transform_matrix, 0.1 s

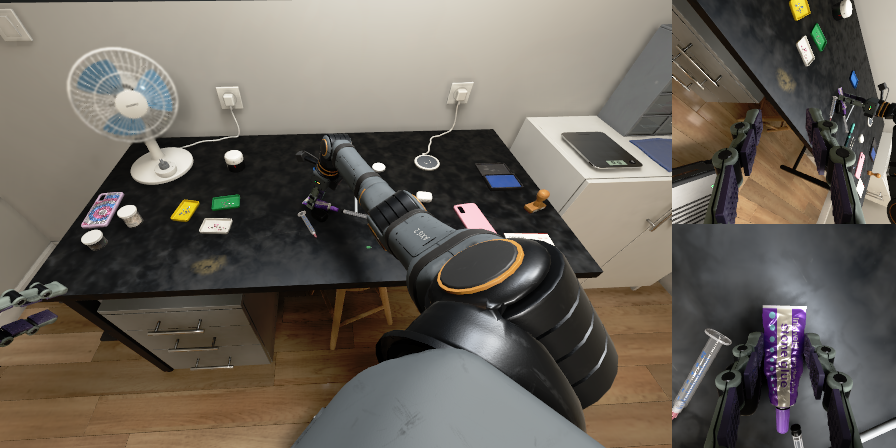R 611 -524 774, 32 7 -94, 19 -98 0, 39. L 584 86 990, 37 -66 -65, 1 -70 71, 42. Camera 108 -60 1415, 45 -50 -74, -74 -67 0
right matrix: 0.927 0.193 0.321 0.611 0.181 -0.981 0.067 -0.524 0.328 -0.004 -0.945 0.774; gripper: 0.039
left matrix: 0.927 0.007 0.374 0.584 0.272 -0.701 -0.660 0.086 0.257 0.713 -0.652 0.990; gripper: 0.042

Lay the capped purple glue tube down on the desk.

right matrix: 0.927 0.193 0.321 0.611 0.181 -0.981 0.067 -0.523 0.327 -0.004 -0.945 0.775; gripper: 0.034
left matrix: 0.927 0.009 0.374 0.584 0.273 -0.700 -0.660 0.086 0.256 0.714 -0.652 0.989
